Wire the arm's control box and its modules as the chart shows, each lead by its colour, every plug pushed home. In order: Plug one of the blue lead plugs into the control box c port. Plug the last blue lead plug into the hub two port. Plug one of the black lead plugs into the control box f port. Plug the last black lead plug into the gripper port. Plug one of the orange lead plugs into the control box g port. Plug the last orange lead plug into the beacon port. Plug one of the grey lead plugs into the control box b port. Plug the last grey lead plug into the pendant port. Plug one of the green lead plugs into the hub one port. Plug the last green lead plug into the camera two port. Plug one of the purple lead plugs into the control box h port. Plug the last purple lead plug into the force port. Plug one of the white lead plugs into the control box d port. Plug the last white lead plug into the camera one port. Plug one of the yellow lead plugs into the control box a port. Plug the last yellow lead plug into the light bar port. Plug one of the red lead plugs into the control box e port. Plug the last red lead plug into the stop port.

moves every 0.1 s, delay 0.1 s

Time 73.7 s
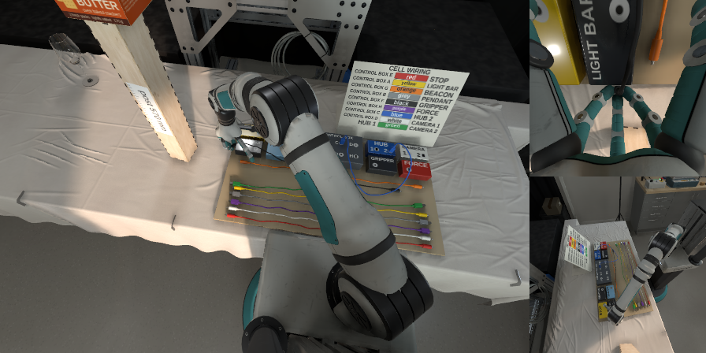C563 R466706394503600500411503455081t500382627i610464630m508510649r491512647l490494648e507582323

hold
hold
R501498498r499502500
R498496499r499503500
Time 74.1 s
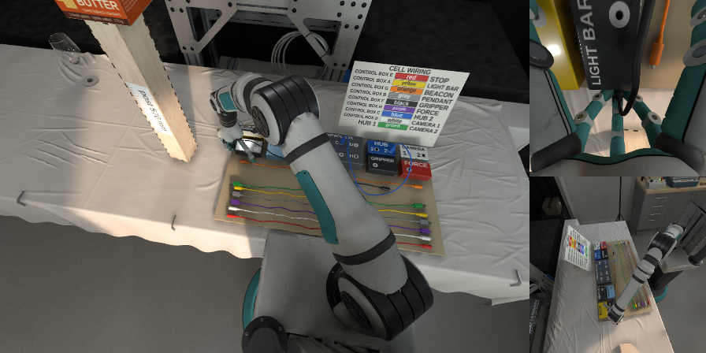C563 R467707393503600500411503455082t500382627i610464630m507512649r491512647l489495648e507582323

R498496499r499504500
R499497499r500502500
Rr500499500
Rl511508493
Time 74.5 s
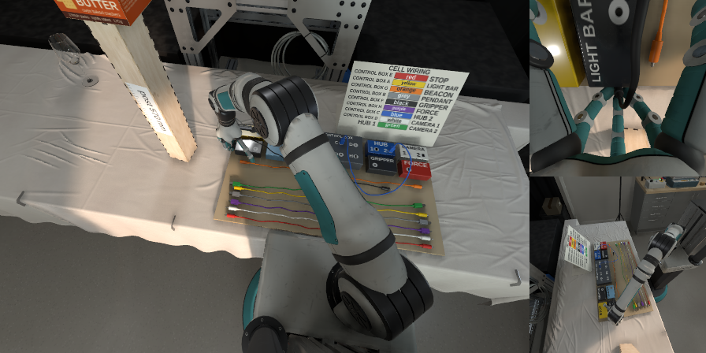C563 R466706393503600499411503455083t500382627i610464630m508511649r490514647l490494648e507582323

hold
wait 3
R501489499
R502477499
R505463499500502500500
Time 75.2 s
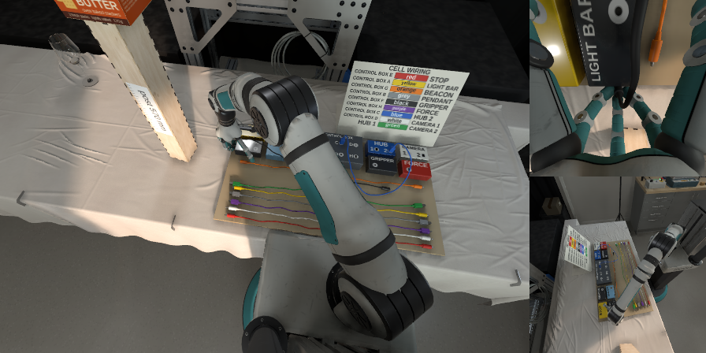C563 R466705393503600499411503455083t500382627i610464630m508511649r490513646l490494648e507582323

R509453498500504499500
R513444498500506499500
R520441497499509499500
R536451495499517498500
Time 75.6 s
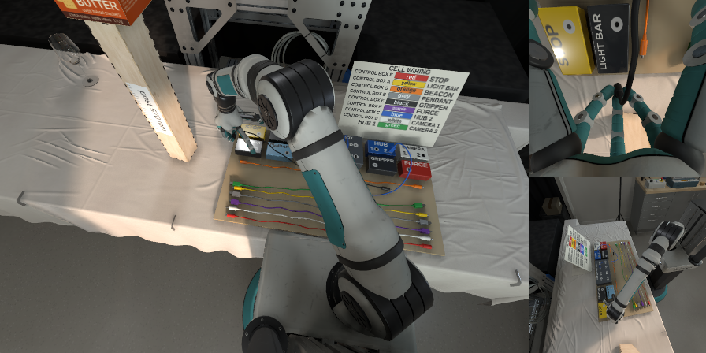C563 R469686393504600500408503460083t500382627i610464630m508511649r490513646l490494648e511570318

R551467494498524498500
R561484493498528497500
R565494493498530497500
R566499493498531497500
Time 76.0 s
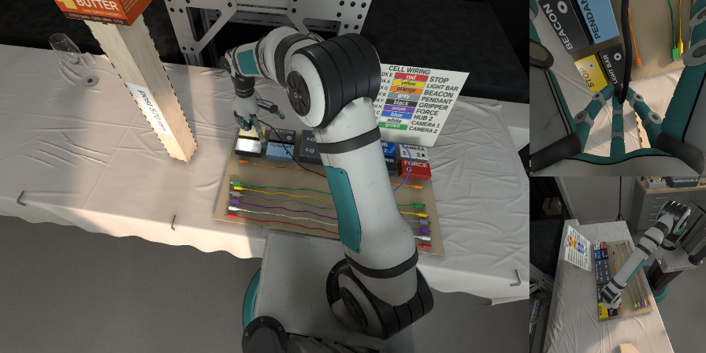C563 R488672391506600496401505491083t500382627i610464630m508511649r490513646l490494648e522557313

R566499493497531497500
R566499493497531498500
R566499493497531498500
R566500492497531498500
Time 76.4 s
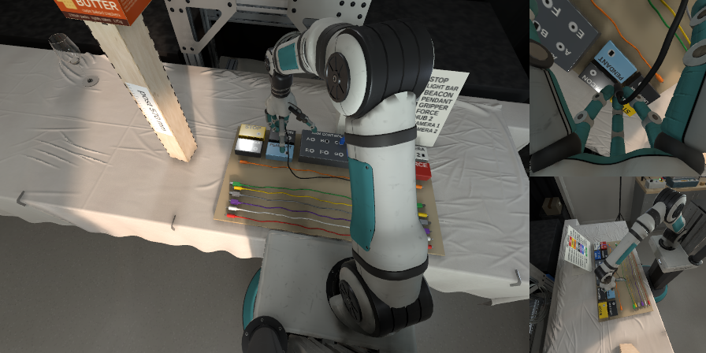C563 R516671388506599490407509536083t500382627i610464630m508511649r490513646l490494648e534552312

R565501493497531498500
R563510494496529499500
R559521494495527499500
R547533495495522499500
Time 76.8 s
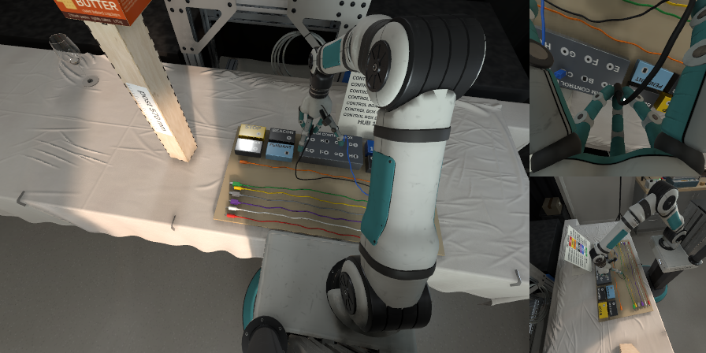C563 R546675385500598482436514576083t500382627i610464630m508511649r490513646l490494648e549553315

R534538496496516500500
R522532497498510500500
R514520498499506500500
R506508499
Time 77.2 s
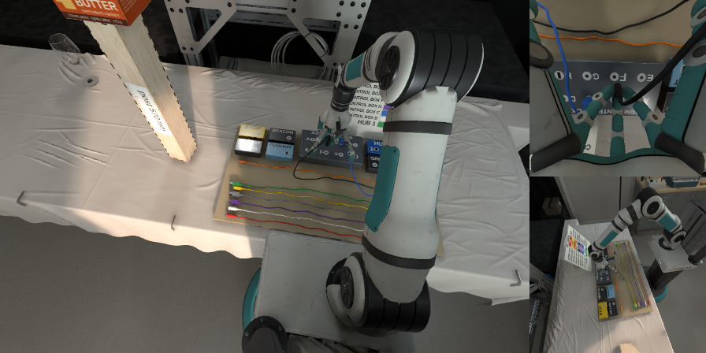C563 R559689383496597477454518587083t500382627i610464630m508511649r490513646l490494648e555561321

hold
hold
hold
hold
hold
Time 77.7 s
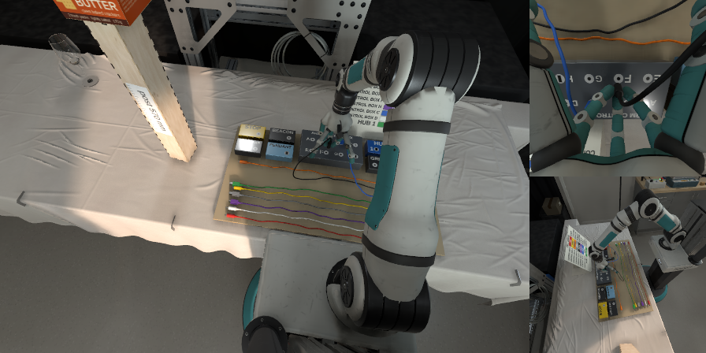C563 R560690384496597477455518587083t500382627i610464630m508511649r490513646l490494648e555561322

hold
hold
hold
hold
hold
hold
hold
hold
R501499499
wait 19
R500503496503501503500
R500507494505502505500
R501508494504501504500
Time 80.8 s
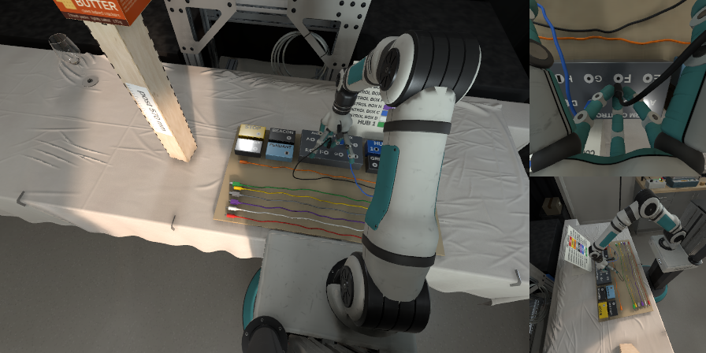C563 R560691383493598480455515588083t500382627i610464630m508511649r490513646l490494648e556560321

R500507497
R500506499
R500504500
R501503499
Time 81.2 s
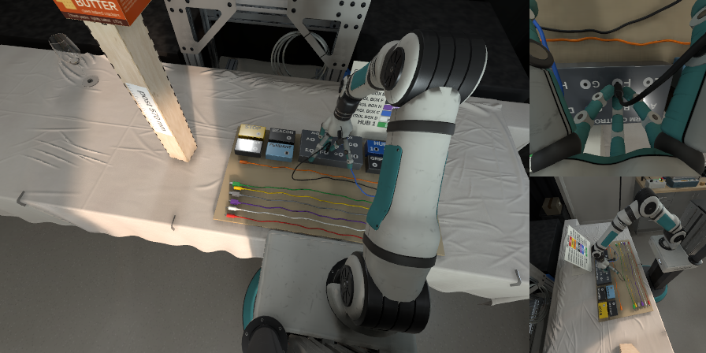C563 R560695382491598482455512589083t500382627i610464630m508511649r490513646l490494648e557561322

R501503499
R501503499
R501503500
hold
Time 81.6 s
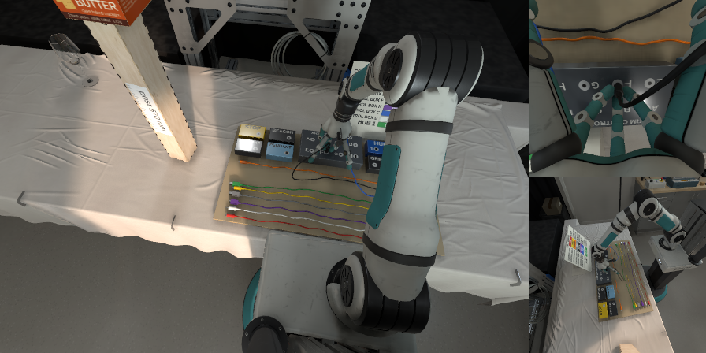C563 R560696382491598482455512589083t500382627i610464630m508510649r490513646l490494648e557562322

hold
hold
R500502498
R500504498
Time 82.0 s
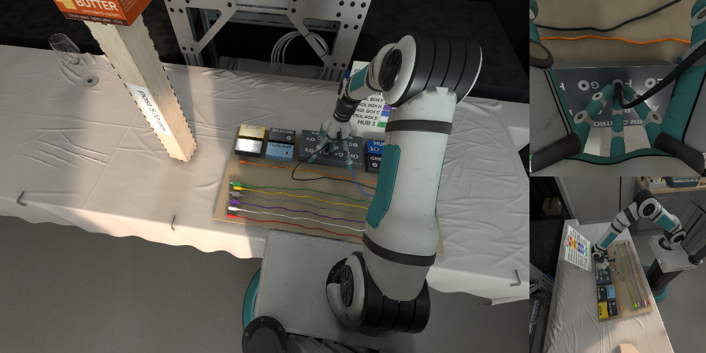C563 R560696383491598482455512589083t500382627i610464630m508510649r490513646l491494648e557562323

R501506498
R501507498
R501508498
R500508498
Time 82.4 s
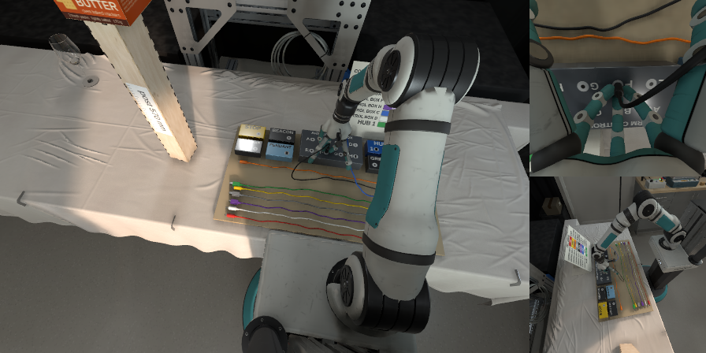C563 R560698383491598482455512589082t500382627i610464630m509509648r490513646l491493647e557563323

R500507498
R501507498
hold
R500505497
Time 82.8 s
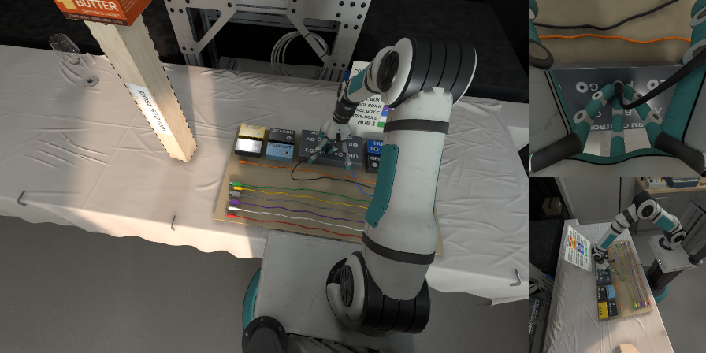C562 R560699383491598483455512589082t500382627i610464630m510508648r491513646l492492647e557564324

R500502497r500500501l508510495
R500499497
hold
hold
Rl510508494
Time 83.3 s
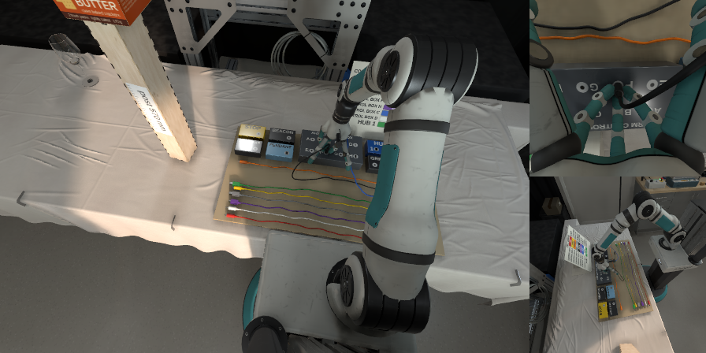C563 R560698383491598482455512589082t500382627i610464630m509510648r491513647l491493647e557563324

hold
Rm503504500r496505500l494498501
Rm504505501
Rm504505501r496505500l494498501
Rm504506501r496505500l494498500
Rm502503500r496506500l494498500
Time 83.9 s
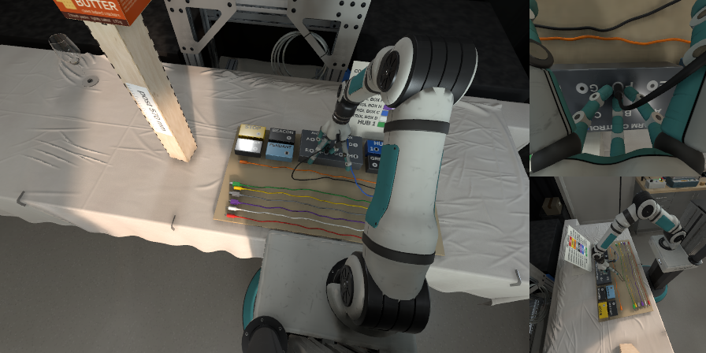C563 R560699382491598482455512589088t500382627i610464630m512514649r488516646l487492648e557563324

Rr497506499l494498500
Rr497506499l495499500
Rm499499500r497506499l495499501
Rm498498500r494508501l495499502
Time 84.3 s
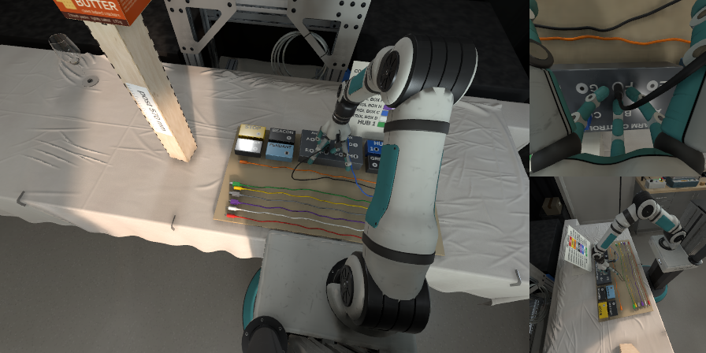C563 R560699382491598482455512589095t500382627i610464630m513516649r484523644l481490647e557563324

Rm497497500r495506502l496499503
Rr494506503l499500502
Rm500499500r494505503l501501502
Rm501501500r493505503
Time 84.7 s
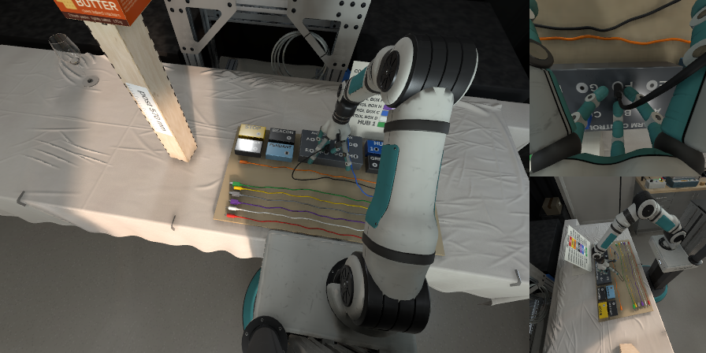C563 R560699383491598482455512589096t500382627i610464630m511514649r481526645l481490648e557563324

R501498499r493505503l502501500
R501487500502500500500r493506503l502501499
R501473501504500498500r494506503l501500498
R501459501509501495500m501501499r501501500l499501499
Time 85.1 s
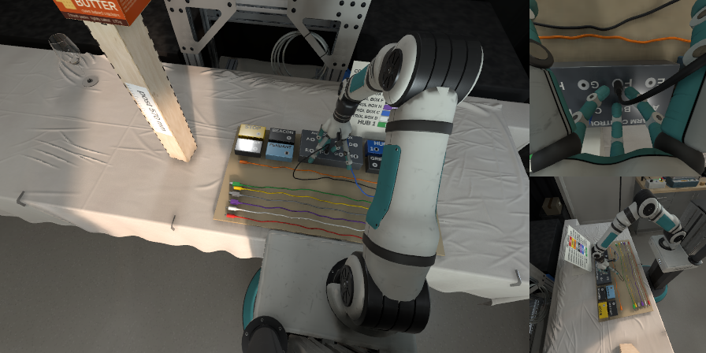C563 R560693383492599485455510589103t500382627i610464630m512515649r474532649l483491648e556559320

R504453499513503493500m501503499r504497499l497501499
R516453489510512494500r505496498l497502499
R531459478505524496500m501502499l497501499
R544474469501534498500m500501499l498501500
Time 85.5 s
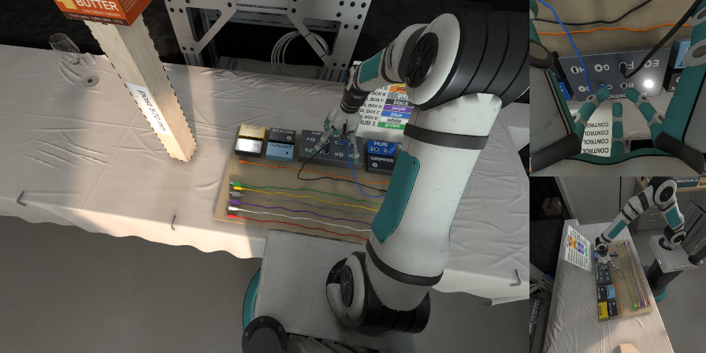C563 R565676381499600499467501595101t500382627i610464630m513517648r478529647l480492647e555547308

R550488463499539500500m500501499
R553497461499541501500
R553499460499542501500
R553501460499542501500
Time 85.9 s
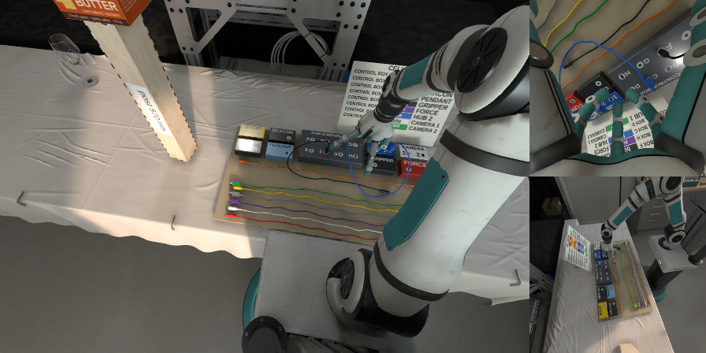C563 R585672366499600499525501597101t500382627i610464630m513518647r479529647l479493647e561540296

R553505461499541500500
R550518464499538500500
R544532468499533500500
R534544476500526500500
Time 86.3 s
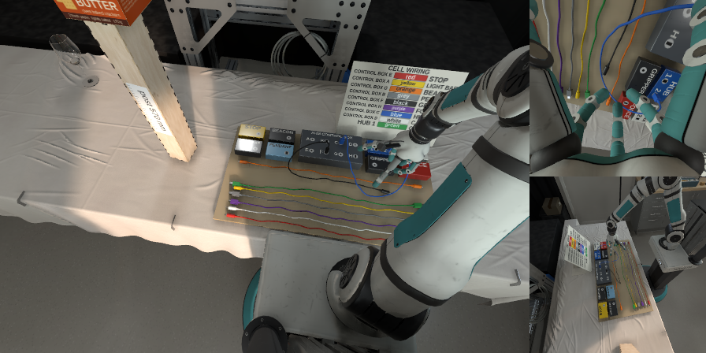C562 R607677350497600500574502567101t500382627i610464630m513518647r479529647l479493647e570539291

R524547482500519500500
R515538488500512499500
R509524493500507499500
R504510496
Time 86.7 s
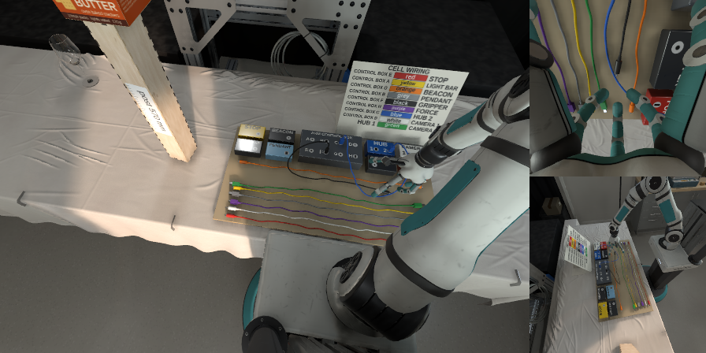C563 R616695343497600500589503545101t500382627i610464630m513518647r479529647l479493647e583548298

hold
hold
R499500500
Rr495508500
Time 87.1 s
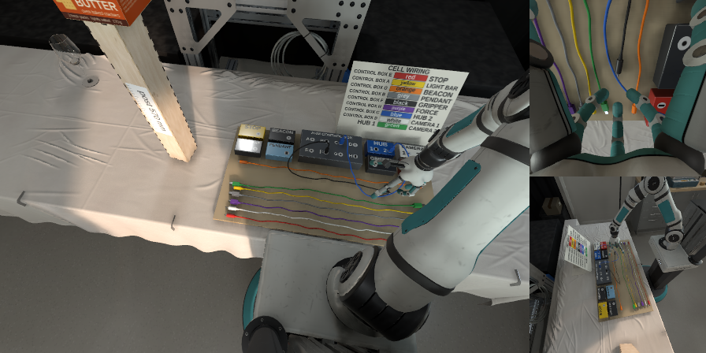C562 R617696343497600500590503545101t500382627i610464630m513518647r479529647l479493647e583549298

Rr491512503
Rr491512503
Rr491512502
Rr491513501
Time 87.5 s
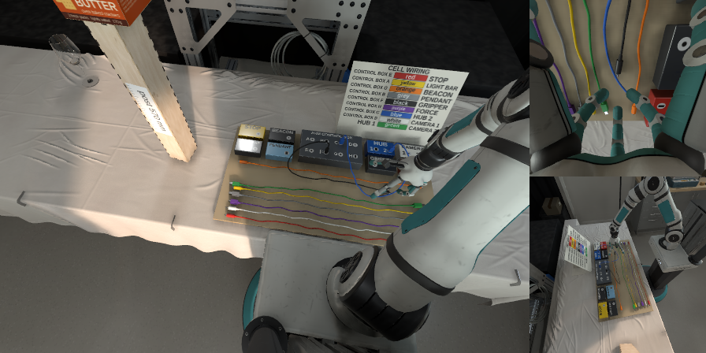C562 R617696343497600500589503545112t500382627i610464630m513518647r470542650l479493647e583549298

Rr491513500
Rr491513499
Rr490513498
Rr490513497
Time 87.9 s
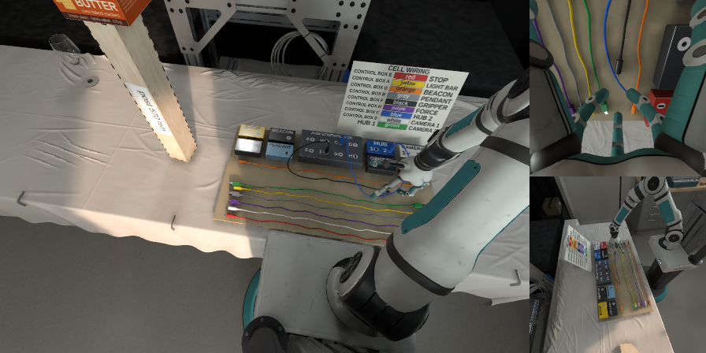C563 R617696343497600500589503545125t500382627i610464630m513518647r458558649l479493647e583549298

Rr491513496
Rr491513495
Rr491513495
Rr491512494
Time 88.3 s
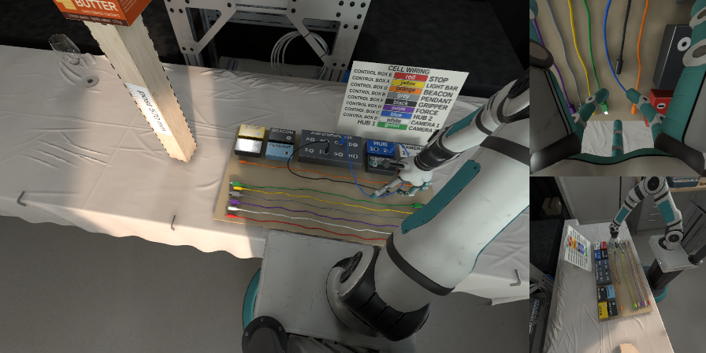C563 R617696343497600500589503545138t500382627i610464630m513518647r447574644l479493647e583549298

Rr491512493
Rr491512492
Rr492511491
R499499499r493510491
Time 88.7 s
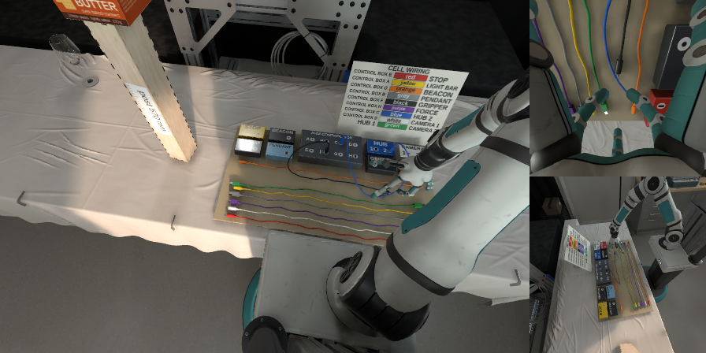C563 R617696343497600500589503545149t500382627i610464630m513518647r437587637l479493647e583549298

Rr495507494
hold
hold
R491506503500500498500
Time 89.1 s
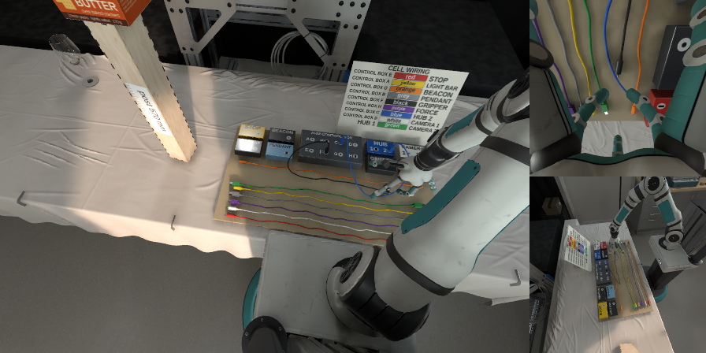C563 R616696343497600500589503545156t500382627i610464630m513518647r431595629l479493647e583549298

R482512506500500496500
R475518507499500494500
R474520507499501494500
R480523506500501495500
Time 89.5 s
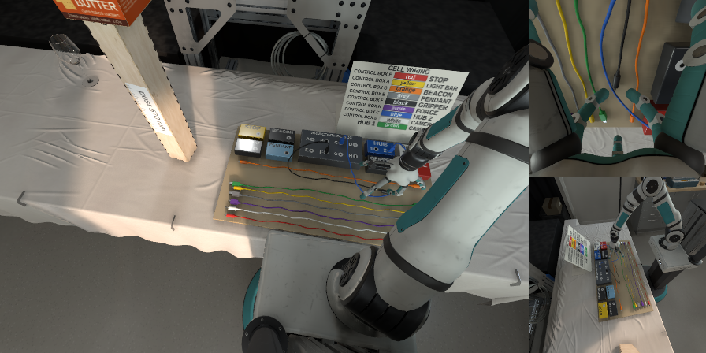C563 R608703346504600499590496544156t500382627i610464630m513518647r431595629l479493647e579551305

R489524503500500497500
R495520500i502499498
R499512499
R502505499
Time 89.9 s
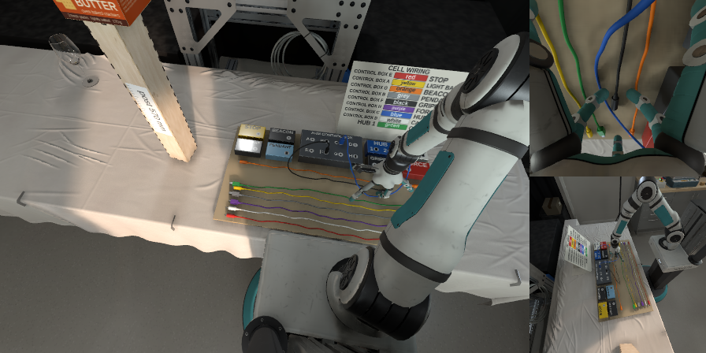C563 R605712347507600499589494544156t500382627i610464630m513518647r431595629l479493647e579557310

R504501497i502500499
R507499495
R511499494l499501500
R511499494
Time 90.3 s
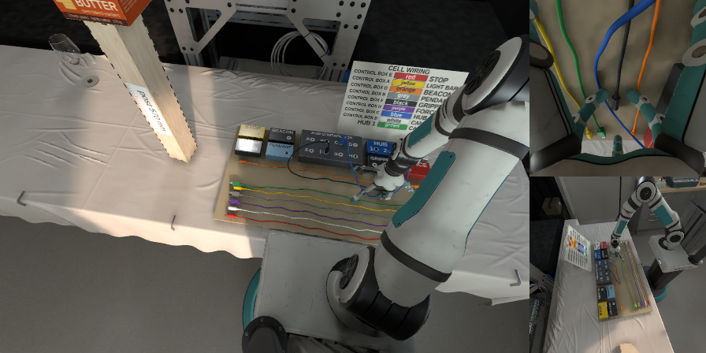C563 R607712346507600499590494544156t500382627i612464629m513518647r431595629l479493647e581557310

R509499495
R510499494
R513500493l500499500
R509500495
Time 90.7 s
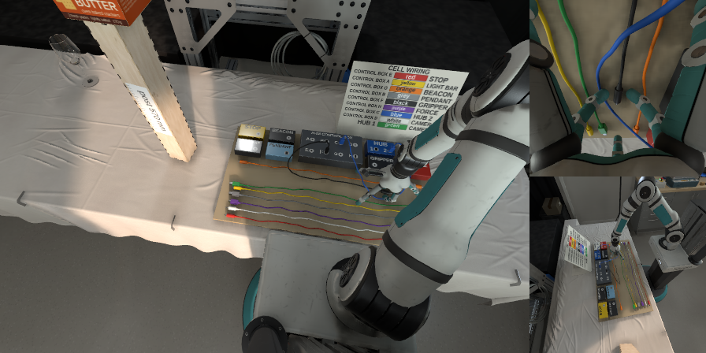C563 R612712343507600499590494544156t500382627i612464629m513518647r431595629l479494647e584557308

R502499499
R499499501l499500500
R499500502
hold
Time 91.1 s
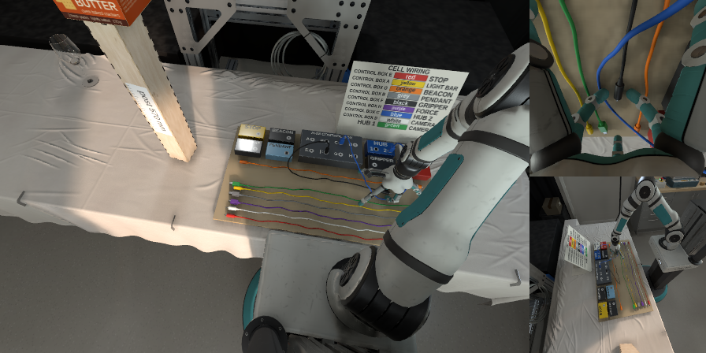C563 R613712344507600499590494544156t500382627i612464629m513518646r431595629l479493646e584557308

hold
Rm501501501
Rm502501501
Rm497494500l506502500
hold
Rl506502500
Rl506502500
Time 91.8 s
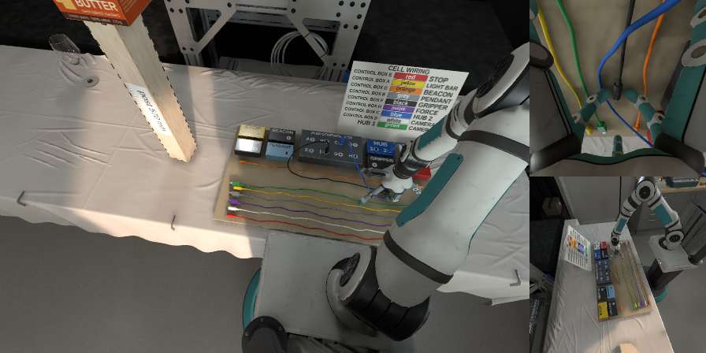C563 R613712344507600499590494544152t500382627i612464629m510514647r431595629l483494647e584557308

Rl506502500
Rm499498500l506502500
Rl506502499
R500500500m498497500l506502499
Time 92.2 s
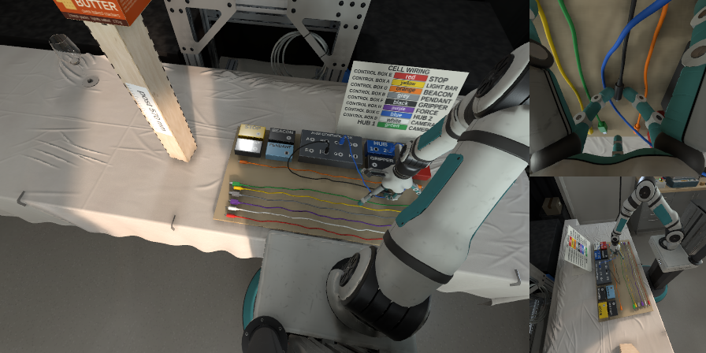C562 R613712344507600499590494544152t500382627i612464629m510512647r431595629l488496647e584557308

Rl507502499
Rl508503498
Rl508503496
Rm497497498l506503496
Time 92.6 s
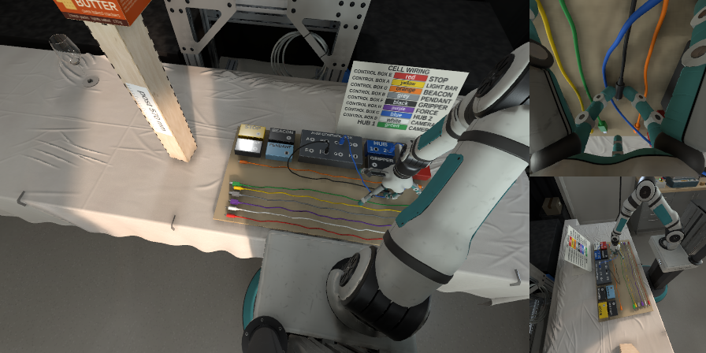C562 R613712344507600499590494544152t500382627i612464629m511512648r431595629l490497649e584557308

Rl501501498
Rm494496499l499501499
Rm493497499l497501499
Rm492497499
